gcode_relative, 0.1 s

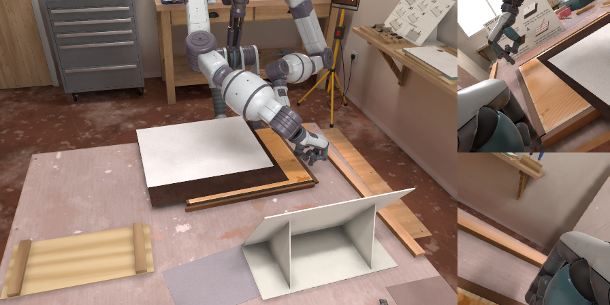R 832 61 828, -8 9 -99, 3 100 9, 0, tips 29 54 100, 26 60 154, 9 54 93. L 480 59 781, 17 -7 -98, -98 -2 -17, 0, tips 30 -55 100, 25 -65 155, 9 -54 93. Base. Camera 1878 -520 1678, -79 20 -57, 24 97 2

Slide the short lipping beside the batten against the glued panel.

T1 G91 G1 X5.4 Y1.4 Z-4.0
T2 G91 G1 X-0.4 Y0.1 Z0.1
T2 M100 (index) 0.1 1.7 -0.2
